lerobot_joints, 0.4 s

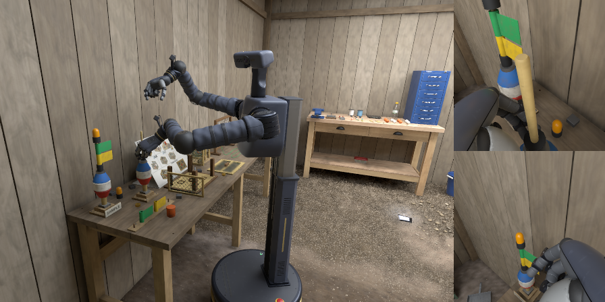R joints 98 40 -59 106 -101 78 -94, 539 -57 1295, 5 64 -76, 100 -8 0, 33, tips 15 14 124, 15 79 125, 7 44 74, -10 40 66, -21 39 60. L joints 78 5 -86 85 32 -88 128, 617 -91 996, 30 -39 -87, -79 -62 0, 20, tips 15 -27 124, 24 -62 125, 6 -62 125, -10 -40 65, -21 -39 59. Torso joints 719. Base. Camera 376 1264 1428, -14 -95 -29, -99 14 2
{"right_j1.pos": 97.7, "right_j2.pos": 40.2, "right_j3.pos": -58.9, "right_j4.pos": 106.1, "right_j5.pos": -101.1, "right_j6.pos": 78.1, "right_j7.pos": -94.0, "right_grip.pos": 34, "right_thumb_x.pos": 14.9, "right_thumb_y.pos": 13.6, "right_thumb_z.pos": 124.1, "right_index_x.pos": 15.3, "right_index_y.pos": 79.2, "right_index_z.pos": 125.4, "right_middle_x.pos": 6.5, "right_middle_y.pos": 43.8, "right_middle_z.pos": 74.2, "right_ring_x.pos": -9.7, "right_ring_y.pos": 40.1, "right_ring_z.pos": 66.2, "right_little_x.pos": -21.1, "right_little_y.pos": 38.8, "right_little_z.pos": 59.7, "left_j1.pos": 77.9, "left_j2.pos": 4.9, "left_j3.pos": -85.8, "left_j4.pos": 85.4, "left_j5.pos": 32.0, "left_j6.pos": -87.6, "left_j7.pos": 128.3, "left_grip.pos": 21, "left_thumb_x.pos": 15.3, "left_thumb_y.pos": -27.2, "left_thumb_z.pos": 123.9, "left_index_x.pos": 24.3, "left_index_y.pos": -62.2, "left_index_z.pos": 125.3, "left_middle_x.pos": 6.3, "left_middle_y.pos": -61.6, "left_middle_z.pos": 124.6, "left_ring_x.pos": -9.9, "left_ring_y.pos": -40.0, "left_ring_z.pos": 64.9, "left_little_x.pos": -21.4, "left_little_y.pos": -38.9, "left_little_z.pos": 58.6, "t1.pos": 718.9, "forward.pos": 0.0, "left.pos": 0.0, "turn_left.pos": 0.0}

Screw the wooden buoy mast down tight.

{"right_j1.pos": 97.7, "right_j2.pos": 40.2, "right_j3.pos": -58.9, "right_j4.pos": 106.0, "right_j5.pos": -101.0, "right_j6.pos": 78.2, "right_j7.pos": -94.1, "right_grip.pos": 34, "right_thumb_x.pos": 14.3, "right_thumb_y.pos": 14.2, "right_thumb_z.pos": 124.1, "right_index_x.pos": 15.3, "right_index_y.pos": 79.4, "right_index_z.pos": 125.4, "right_middle_x.pos": 6.5, "right_middle_y.pos": 43.9, "right_middle_z.pos": 74.0, "right_ring_x.pos": -9.7, "right_ring_y.pos": 40.1, "right_ring_z.pos": 65.9, "right_little_x.pos": -20.9, "right_little_y.pos": 38.8, "right_little_z.pos": 59.7, "left_j1.pos": 78.8, "left_j2.pos": 16.2, "left_j3.pos": -85.6, "left_j4.pos": 87.4, "left_j5.pos": 45.4, "left_j6.pos": -57.6, "left_j7.pos": 94.1, "left_grip.pos": 4, "left_thumb_x.pos": 19.2, "left_thumb_y.pos": -62.9, "left_thumb_z.pos": 108.8, "left_index_x.pos": 20.3, "left_index_y.pos": -42.2, "left_index_z.pos": 117.3, "left_middle_x.pos": 5.7, "left_middle_y.pos": -45.7, "left_middle_z.pos": 116.6, "left_ring_x.pos": -9.9, "left_ring_y.pos": -40.0, "left_ring_z.pos": 60.6, "left_little_x.pos": -20.0, "left_little_y.pos": -39.9, "left_little_z.pos": 54.3, "t1.pos": 717.9, "forward.pos": 0.0, "left.pos": 0.0, "turn_left.pos": 0.0}
